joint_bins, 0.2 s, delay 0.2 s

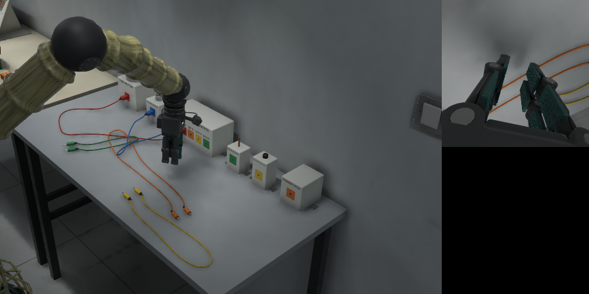R joints 144 31 18 107 -44 -58 79, 696 -303 74, -9 -2 -100, -75 -65 8, 29. Torso joints 479. Base. Camera -80 -1534 1005, 53 67 -53, 79 -61 2

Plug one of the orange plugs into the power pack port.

142 135 106 134 130 139 154 74 128 128 128 128
